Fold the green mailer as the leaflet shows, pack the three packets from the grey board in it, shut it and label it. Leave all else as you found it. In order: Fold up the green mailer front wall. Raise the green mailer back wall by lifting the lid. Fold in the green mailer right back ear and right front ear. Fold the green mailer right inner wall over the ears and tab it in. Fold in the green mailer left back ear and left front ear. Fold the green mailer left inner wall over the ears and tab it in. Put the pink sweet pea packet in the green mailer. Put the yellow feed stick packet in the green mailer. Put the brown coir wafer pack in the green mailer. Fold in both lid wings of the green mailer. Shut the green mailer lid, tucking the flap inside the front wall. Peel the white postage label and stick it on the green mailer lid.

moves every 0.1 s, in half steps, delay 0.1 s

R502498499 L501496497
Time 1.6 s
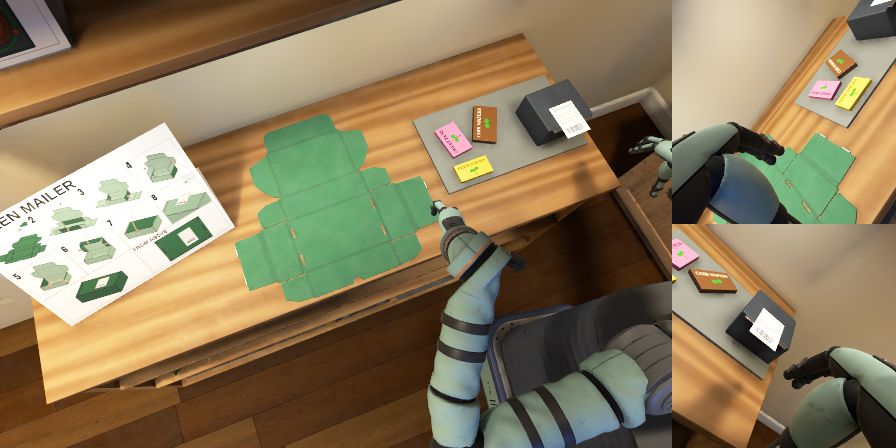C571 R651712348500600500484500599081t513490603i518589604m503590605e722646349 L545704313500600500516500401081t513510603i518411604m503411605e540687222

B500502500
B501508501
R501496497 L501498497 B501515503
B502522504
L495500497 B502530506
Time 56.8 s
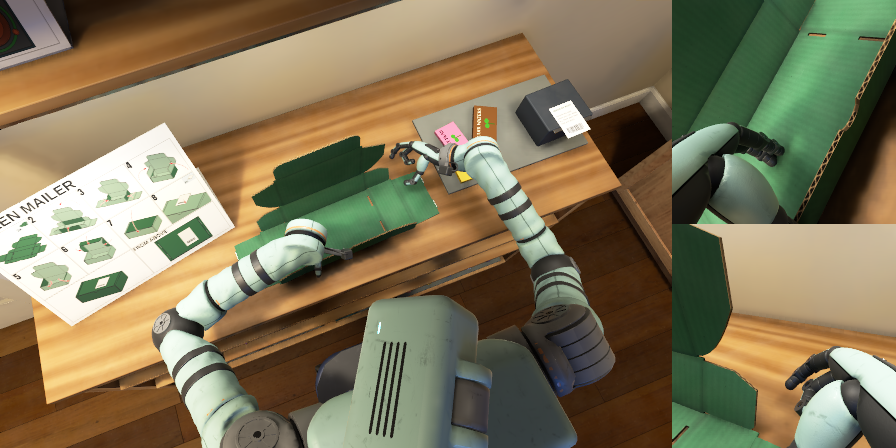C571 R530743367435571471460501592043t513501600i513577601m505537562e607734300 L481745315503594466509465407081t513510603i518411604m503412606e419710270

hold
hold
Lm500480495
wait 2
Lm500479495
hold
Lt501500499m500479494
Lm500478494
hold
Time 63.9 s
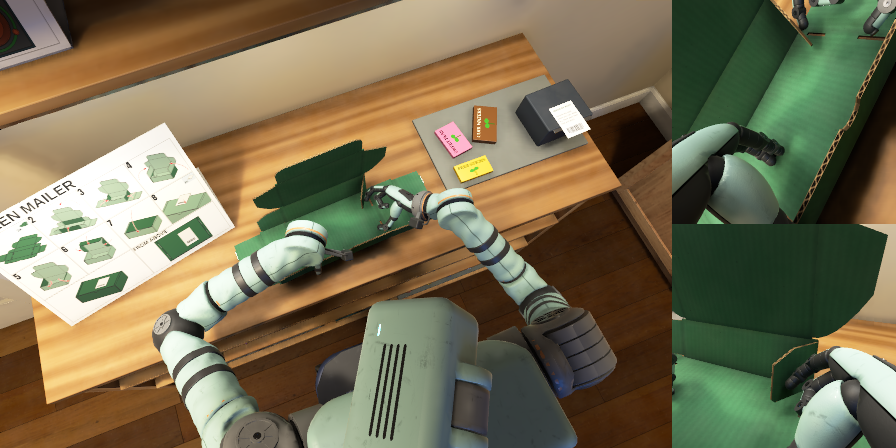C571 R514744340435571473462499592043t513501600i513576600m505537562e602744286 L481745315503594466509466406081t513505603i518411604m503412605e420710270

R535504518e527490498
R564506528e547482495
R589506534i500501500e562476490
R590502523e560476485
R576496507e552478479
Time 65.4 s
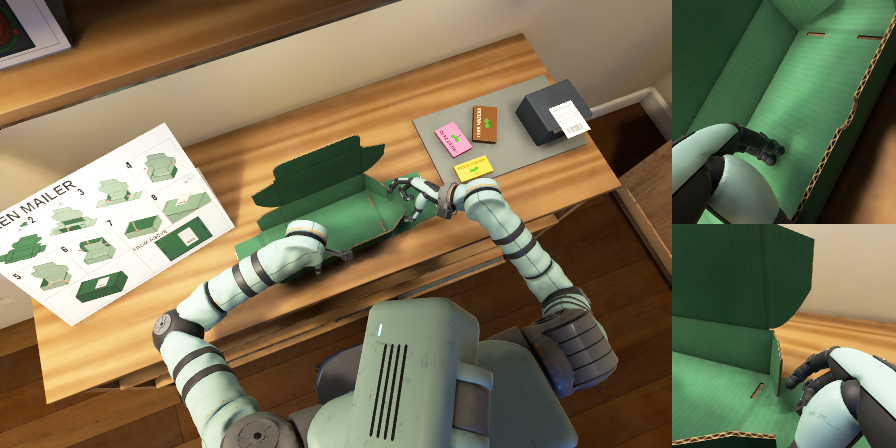C571 R525744345435571473462500593043t513501600i513577600m505537562e610741286 L481745315502594466509466406081t513505603i518411604m503412604e420710270

R439500488500508500500 Lt500504501
R434500479500510500500t501501499 Lt500504500
R443500481500508500500 Lt500503500m501477495
R456500487500506500500
R475500493
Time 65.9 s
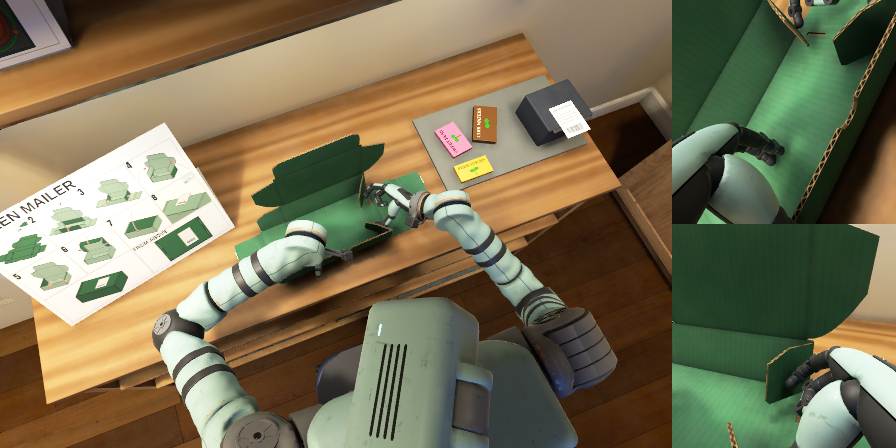C571 R511744341433571478469500595042t512502599i513577600m505537562e598745285 L481745315503594466509466406081t513512603i518411604m504412605e420710270

Rt501499500
Lm501477494
Lt499498500
Lt499497500
Rt502498501
Lt500497500
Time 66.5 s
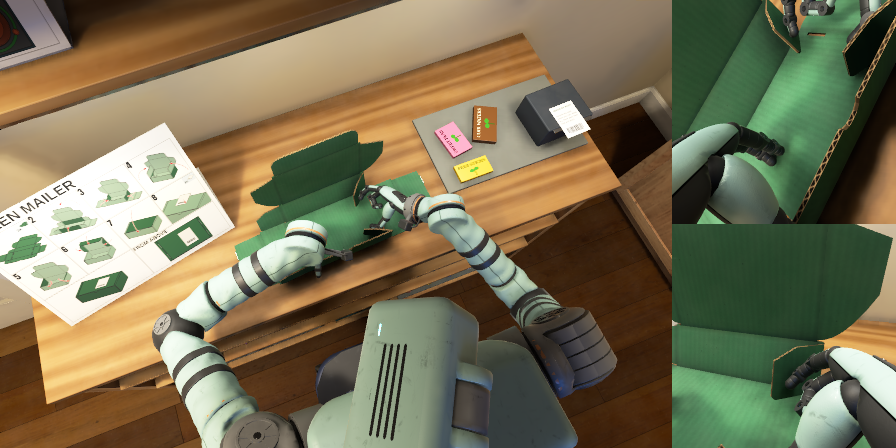C571 R510744340433571479469500595042t512502599i513577600m505537562e597746284 L481745315503594466509466406081t513510603i518411604m504412605e420710270

Lt500497501
Lt500496501
R501500504 Lt500496502
R514504510500496500500t500500499 Lt500495502
R530508515500492500500i499501500 Lt500495501m501477494
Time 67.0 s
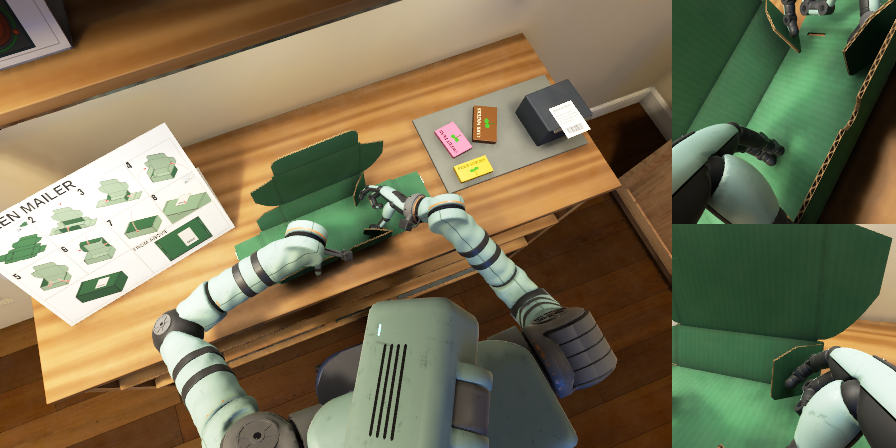C571 R511744341433571478468499595043t514501600i513577600m505537562e599745285 L481745315503594466509466406081t513508604i518411604m504412605e420710270

R547512522500490500500e540486506
R555512526499488498500t499502498i500498497e544482507 Lt500497500
R550506526503488495500t499506494i500495494 Lt500500499
R543502522508486491500 Lt500501499
R531494517516474484500t500505495i500495494
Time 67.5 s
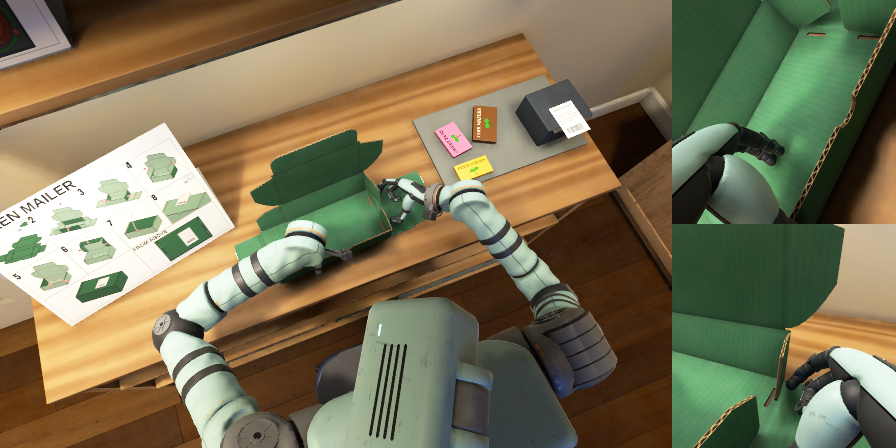C571 R524746346437573473459498591037t513505596i513573596m505537562e610740288 L481745315503594466509466406081t513505604i518411604m504412605e420710270

R521484514524462476500t500504496i500495496 Lm500477494
R518482511527458472500i500498499
R518482509526456470500t500509498i501493500m500500499e514460550 Lt501500501
R518482509529456472500t500501499i500499499m501500500
R518484511530456476500t500506499i501494497m500500499
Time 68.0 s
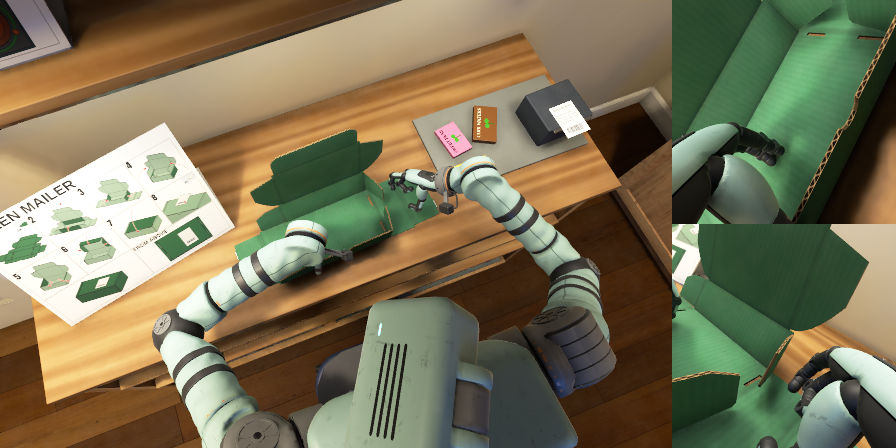C571 R531743349467591475427492568026t513513591i513566592m505537562e616728301 L481745315503594466509466406081t513506603i518411604m503412605e420710270

R518494511534456481500t500498500i500502499m500500501
R518504511536456486500t500498500 Lt500498500
R518508511537456492500 Lt500499499
R521512512539454496500e503510484
R521514512537454496500e501514483
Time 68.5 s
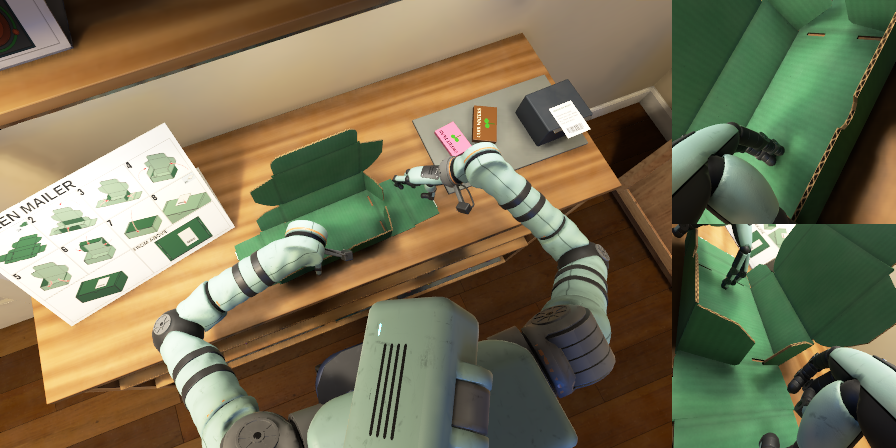C571 R538743352486599500405486527028t513512590i513567591m505537563e618726302 L481745315503594466509466406081t514506603i518411604m503412605e420710270

R521514512537456496500
R520516510539456498500 Lt499500500m501477494
R518516511537456498500
R516512510530464496500
R511508507522474497500
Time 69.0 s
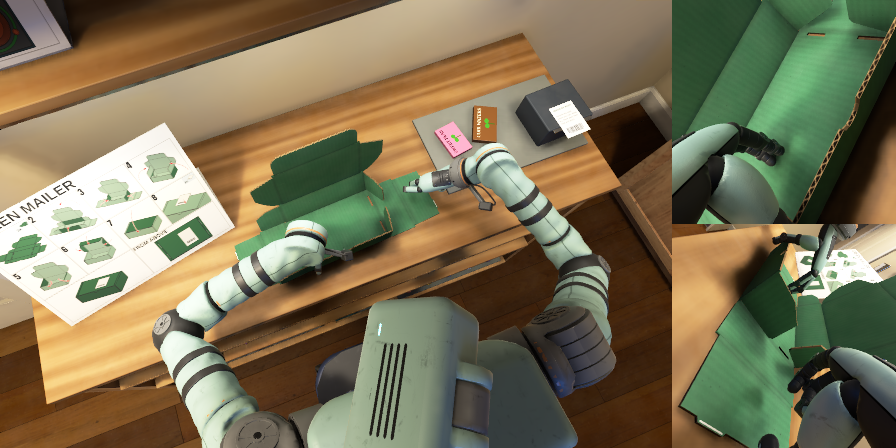C571 R543747355481594528403486481028t513511590i513567591m505537563e619728298 L481745315503594466509466406081t513506603i518411604m503412605e420710270

R504504505
R499500504502496499500
hold
R499500503
hold
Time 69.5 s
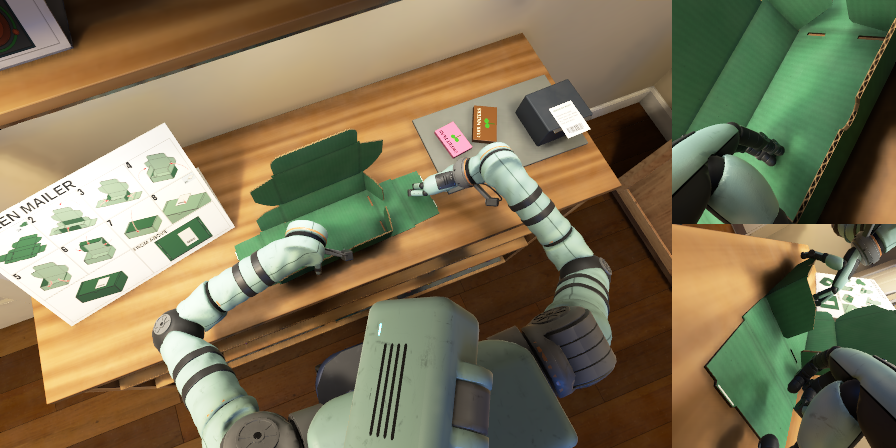C571 R545748356479592533405489471028t513511590i513567591m505537563e619728298 L481745315503594466509466406081t513506603i518411604m503412605e420710270

hold
R497500505
R498502507
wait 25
Lm501477495
hold
hold
hold
hold
hold
Lm501477494
hold
hold
R496510499
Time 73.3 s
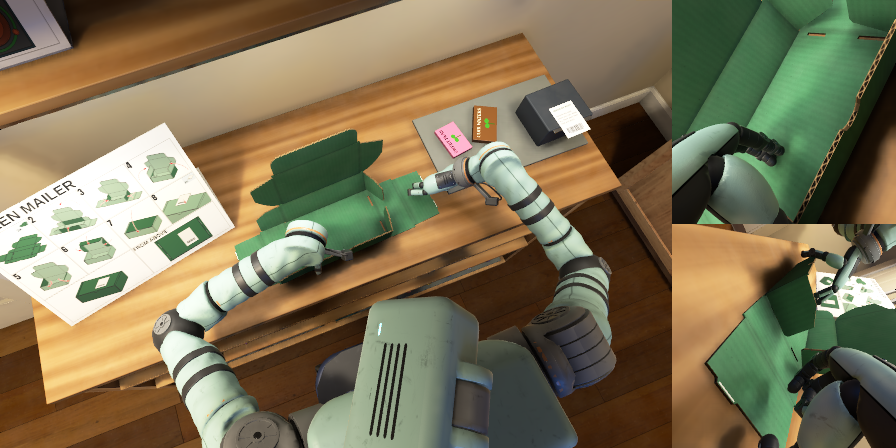C571 R545748357479592533405489471028t513511590i513567591m505537563e619728298 L481745315503594466509466406081t513506603i518411604m503412605e420710270

R493520498499502498500 Lm501476494
R493522498
R492522496
R491514497e489512493
R489504497e489510497
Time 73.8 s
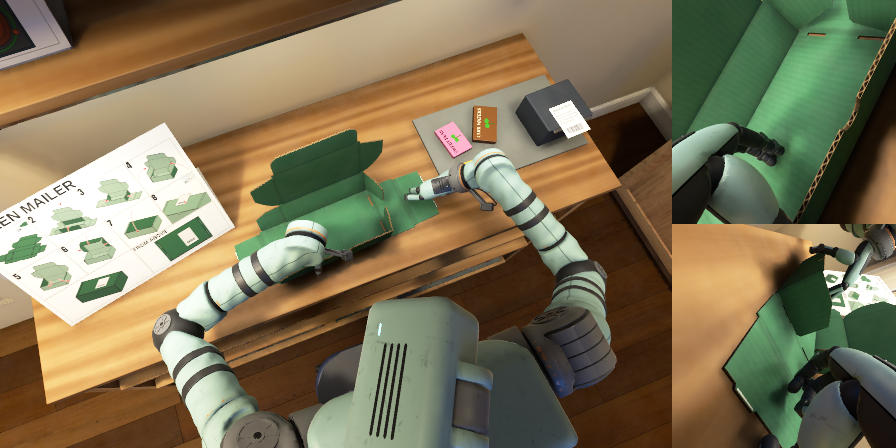C571 R543753355480592533405490472028t512511590i513567591m505537563e617731296 L481745315502594466509466406081t513506603i518411604m503412605e420710270

R485504499
R485504499
Rt502500500 Lm502476493
R492504502
R492496502498500507500t503501500
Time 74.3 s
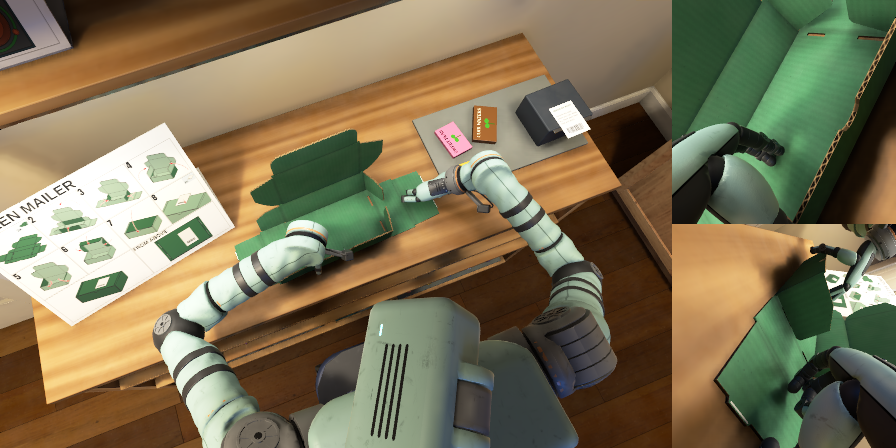C571 R541752354480592533405489472030t512510591i513567591m505537563e616732296 L481745315502594466509466406081t513506603i518411604m503412605e420710270

R494488502496500514500
R494480502494500519500
R494474500492500521500t502503499
R491472499492500526500 Lt501500500
R489472497492500528500 Lm502476494
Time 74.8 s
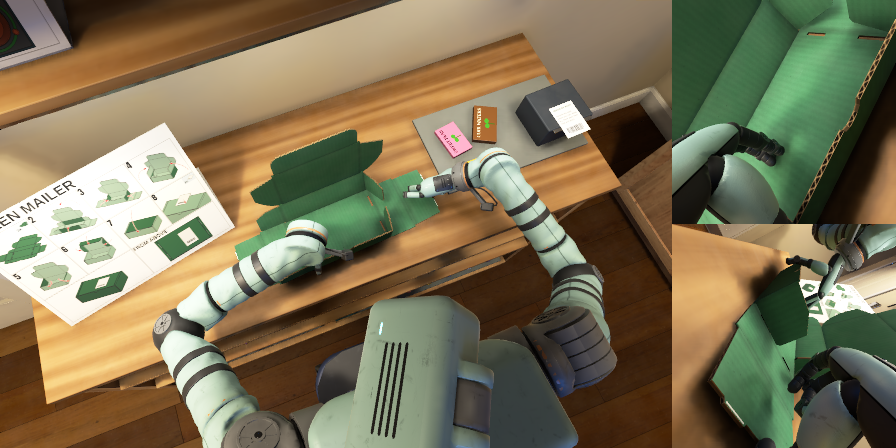C571 R541747354464589528408472473031t513508592i513567591m505537563e617733294 L481745315502594466509466406081t513506603i518411604m503412604e419710270

R482470495493500523500t501505497
R475470493495500518500 Lm503476494
R465474490t502506497
R458482488498500501500
R456492487499500492500 Lt500499500
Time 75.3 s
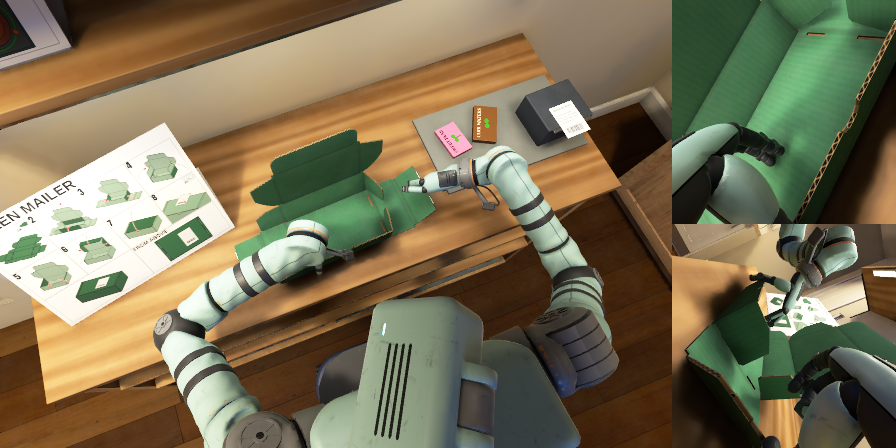C571 R535738352455586526411462474025t511515589i513567591m505537563e616733295 L481745315502594466509466406081t514506603i518411604m503411604e419710270

R456504489503500482500t504502500i500497500 Lm504477494
R461516491508498468500t503501501i500495500e485490530 Lt499500500
R468526493512498454500t503500502e482480542 Lm503478495
R476532497514498447500t504499502i501495500e481472550
R485536501515496449500t505500503i501495500e478472549
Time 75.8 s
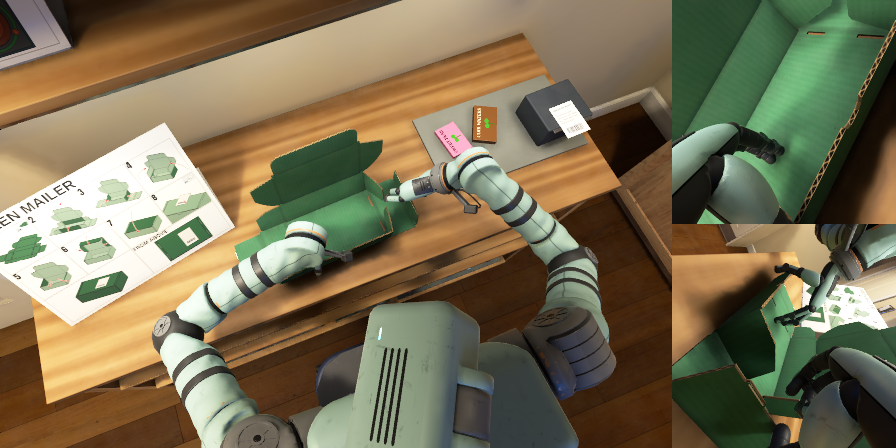C571 R528739348486592535405496470013t509524587i514562591m505537563e612726307 L481745315503594466509466406081t514506603i518411604m505410604e420710270

R495536504512496458500e480480536 Lm501480495
R500532506507498470500t505497505i500495500
R504526507503498484500i500495500 Lt499499500m500480496
Rt502494502 Lm500480496
Ri501495500
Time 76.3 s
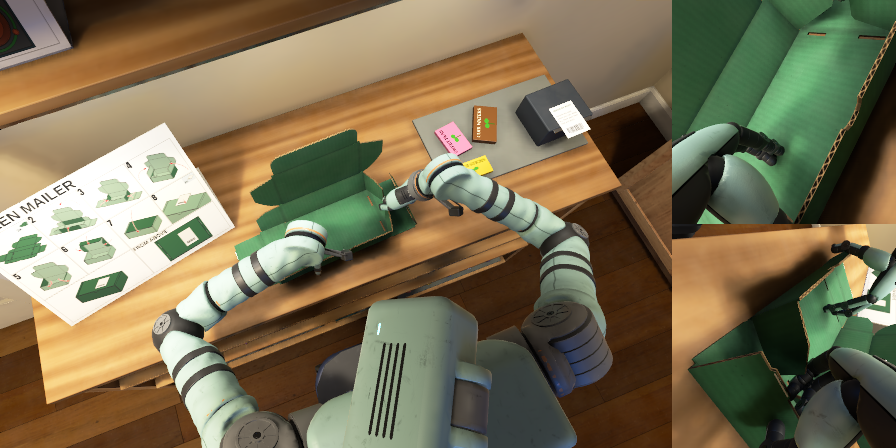C571 R529744349506590542407521469012t513522591i514555591m505537563e609722313 L481745316502594466509466406081t513506602i518411604m504413605e420710270

Ri500495500
R498498501
Ri500495500 Lm501478495
Ri500495500
Lm501477495
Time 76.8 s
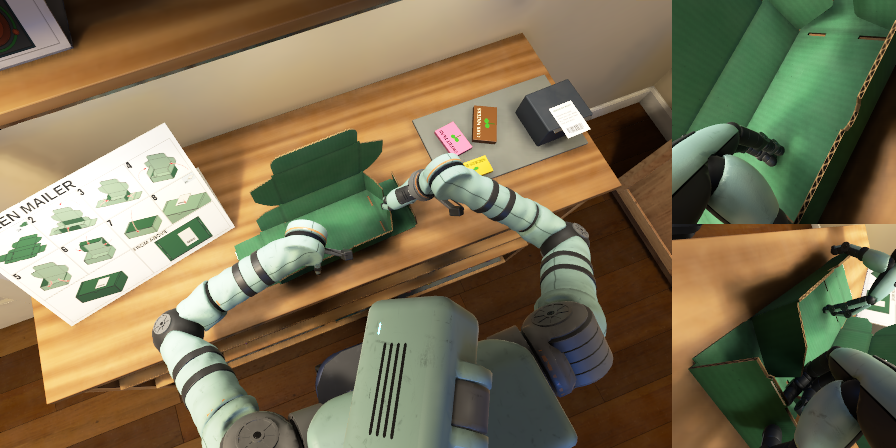C571 R529744349506590542407521469012t514518591i515549592m505537563e609722313 L481745316502594466509466406081t513506603i518411604m504413605e420710270

Ri500495500 Lt501500500
Ri501495500
R498500501t500501500i500499500 Lm501477494
R497500499t501506498i501497497m500500498
Rt501510497i501495495m500500497 Lm500477494
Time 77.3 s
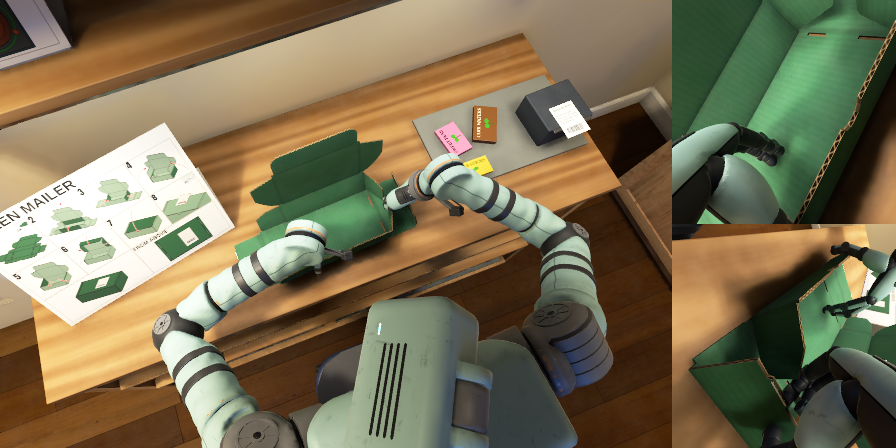C571 R529744348506590542407521469009t514519591i516544591m505537563e609722313 L481745316503594466509466406081t513506602i518411604m504413605e420710270

Rt501505499i501497498
Rt501505499i501497499m500500497 Lm500476494
hold
Rt500504498i500497499m500500497
Rt500505497i500497499
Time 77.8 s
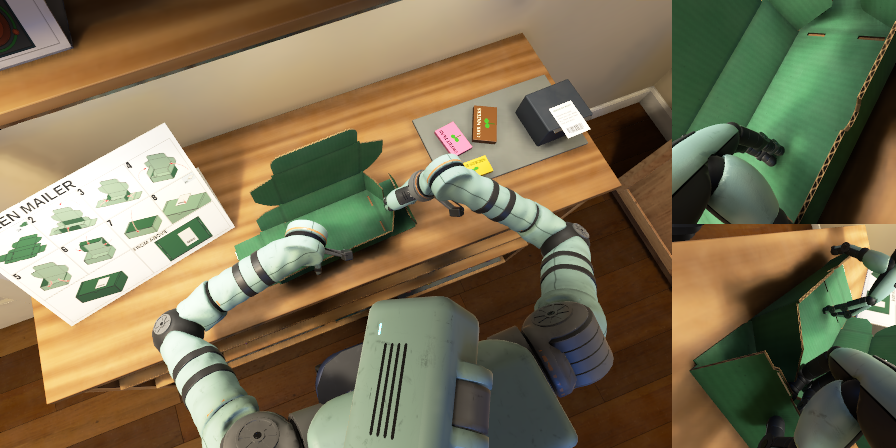C571 R529744348506590542407521469000t515525590i517539588m505537559e609722313 L481745316503594466509466406081t513506602i518411604m503412605e420710270

Rt500506496i500497498
Rt501507496i501497498m500500498
Rt501508495i501496497m500500498
Rm500500498
Rt501514493i502490494m500500498
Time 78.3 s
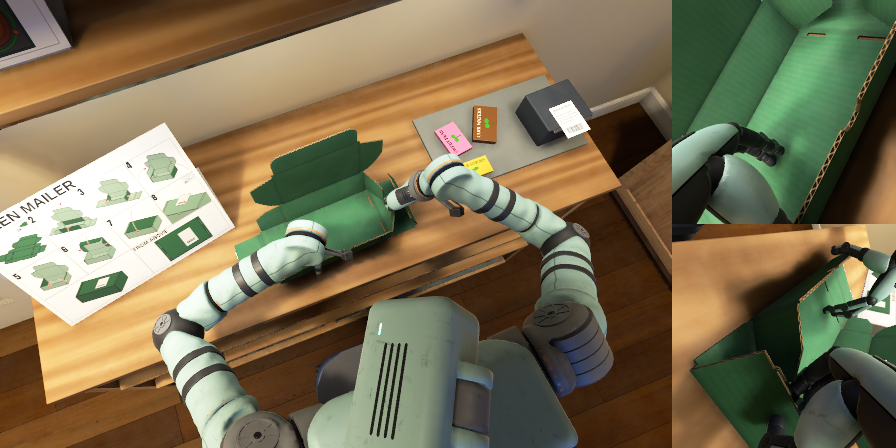C571 R529744348506590542407521469000t515526590i517539588m505538556e609722313 L481745315503594466509466406081t513506602i518411604m503412605e420710270

Rm500500498
Rm500500498 Lm501476493
R497502503t502514493m500500498
Rm500500498
hold
hold
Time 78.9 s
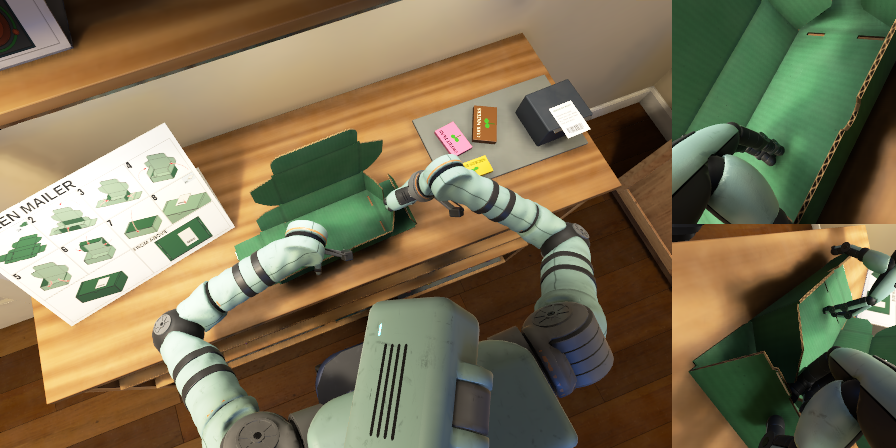C571 R529744348506590542407521469000t514526591i517538589m505538553e609722313 L481745315503594466509466406081t513507602i518411604m503412604e420710270

Lm501477494
hold
hold
Lm501477495
hold
Lm501478495
hold
hold
hold
hold
Lm501478495
hold
hold
Lt499500500
hold
hold
hold
hold
hold
Lm501479495
Lt500499500
Lm501479496
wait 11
Lm501478495
Lt501500500
hold
hold
hold
hold
Lt500499501
hold
Lt499499500
hold
Lt499499500
hold
hold
R490500503499500498500
R480500504500502494500
R478494505499502496500 Lm501478495
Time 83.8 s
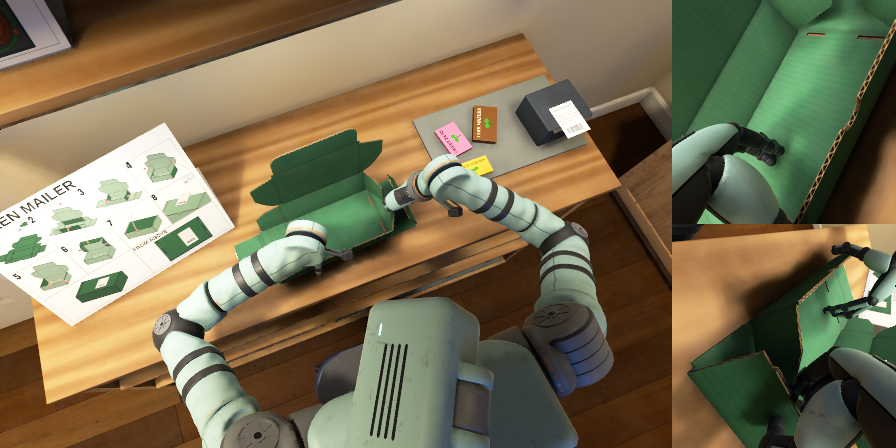C571 R527744348508590542408523469000t514526592i517538590m505538553e607722315 L481745315502594466509466406081t513506603i518411604m503412605e420710270

R487482504496500506500
R490470501497500509500i502490491
R485458499499500509500
R473454494 Lm502478495
R461456490498500501500
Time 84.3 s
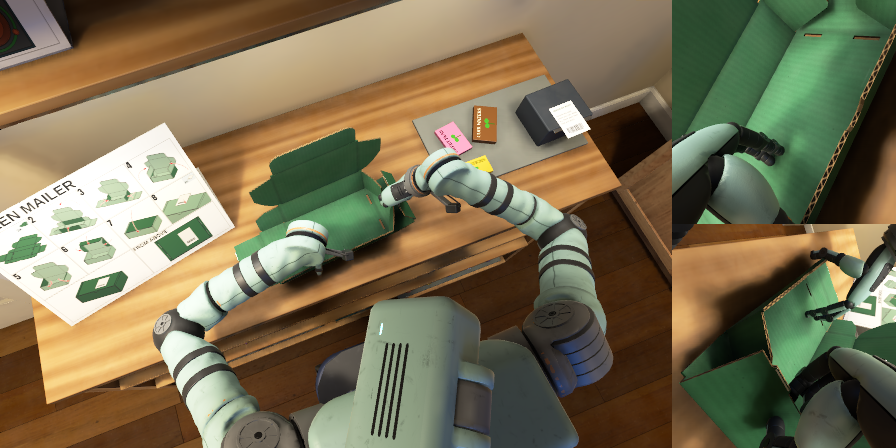C571 R524736347504591541407518469000t514526592i517539590m505538553e605718318 L481745315502594467509466406081t514507602i518411604m502410605e420710270

R453464486499500496500e460482532 Lm503480495
R448476483502500493500
R449488485503500491500
R459496490501500491500 Lm503481496
R480500498499500498500
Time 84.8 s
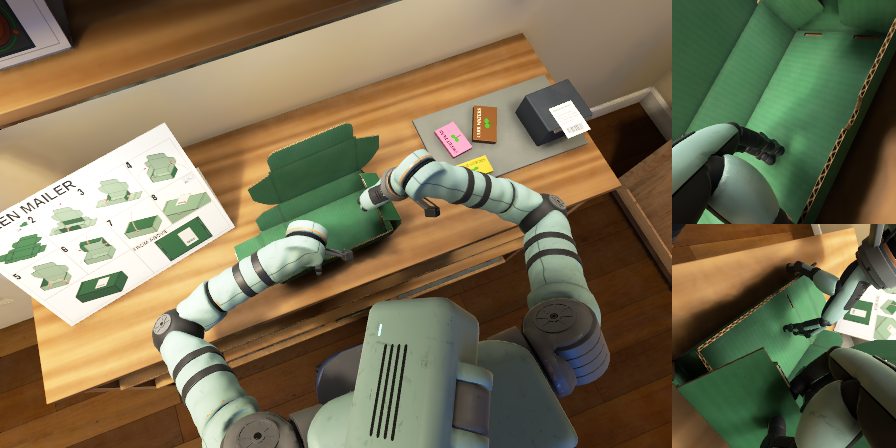C571 R512730342511590543408526469000t513526591i517540591m505538553e593712326 L481745315502594466509466406081t514507603i518411604m503410605e420710270

R505500509498500507500
R530502520494500515500t504513494i503488490 Lt498499500
R546504525492500521500
R545506523492500521500e552532458
R533508519495500516500 Lm502481496
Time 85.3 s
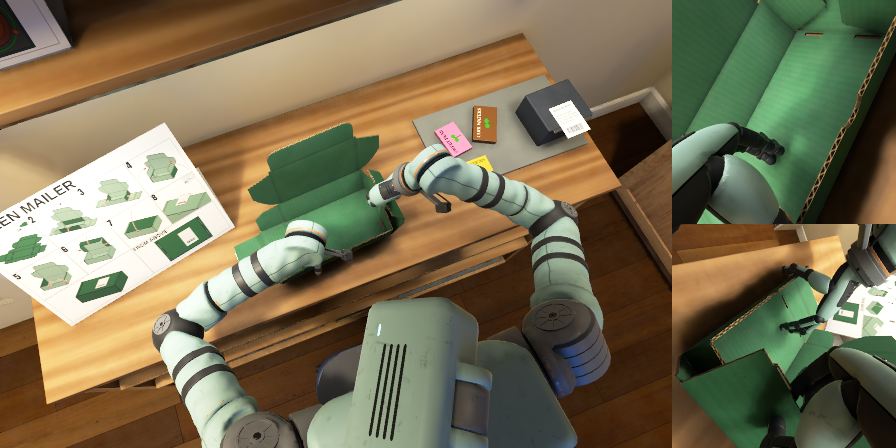C571 R520730346499592538406512468000t514526591i517539590m505538552e603717320 L481745316502594466509466406081t513506603i518411604m503411605e419710270

R519506513497500509500
hold
R499502503499500503500
R497500503
R497500503500500500500
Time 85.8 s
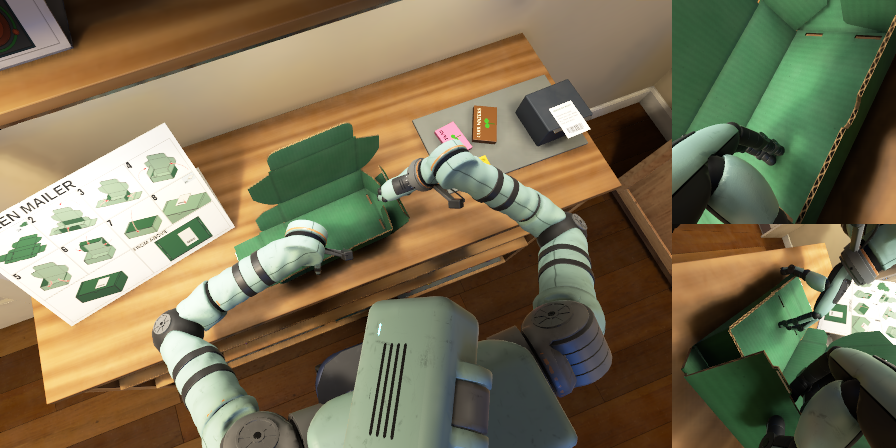C571 R523730347494593537406507468000t514526591i517538590m505538552e606719317 L481745316502594466509466406081t513506602i518411604m503411605e420710270

hold
Lt500499500
Lt500499500
Lt500499500
Rt502513495i502490493 Lt500500501
Rt502504504i499501506m500497510 Lt500501500
Rt502490513i498523517m499505534
Rt495472513i499544515m498533550 Lt500499500m502481496
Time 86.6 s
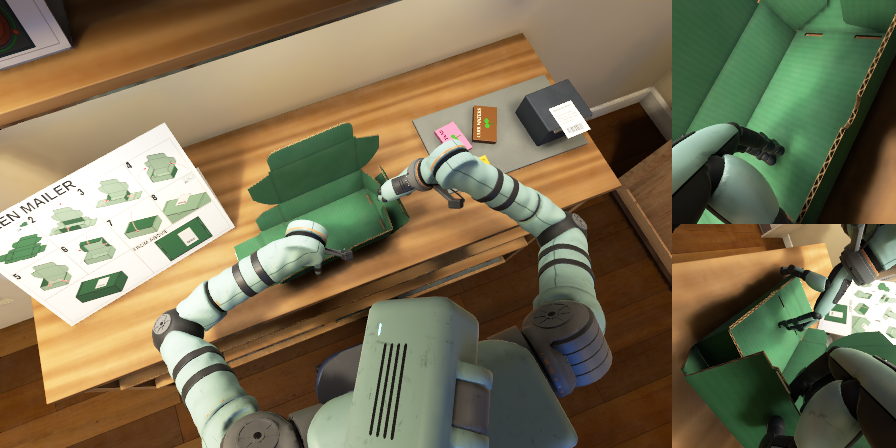C571 R523730347494593537406507468000t515526594i516539594m505535557e606719317 L481745316502594466509466406081t513507603i518411604m504411605e420710270

Rt497467508i501541508m498548543
Rt499475501i501525499m499544521
Rt501486498i502514497
Rm500514499
Ri502507498
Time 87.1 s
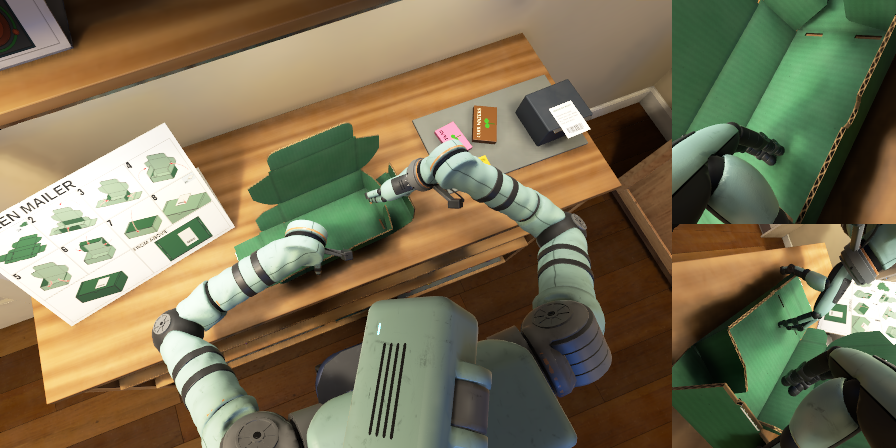C571 R522731347494593537406507468079t513492604i516584606m503583606e606719317 L481745316502594466509466406081t513507603i518411604m504411605e420710270

hold
hold
hold
hold
hold
hold
hold
hold
hold
hold
hold
hold
hold
hold
hold
hold
hold
Lm501481496
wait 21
Lt499499500
hold
hold
hold
hold
hold
hold
hold
hold
hold
hold
hold
hold
hold
Lt500499500
Lt500499500
Lt500499500m502481496
Lt500501500
Lt500501500
Lt500500501
Lt500499500
Lt500499500
hold
hold
hold
hold
Lm501481496
hold
hold
hold
hold
Lt499499500
hold
hold
hold
hold
hold
hold
hold
hold
hold
hold
hold
hold
hold
hold
hold
hold
hold
Lt500500501
Lt501500500
Lt500499500
Lt500499500
hold
hold
hold
hold
hold
hold
R504488505492504501500t500505501i500498501m500498500
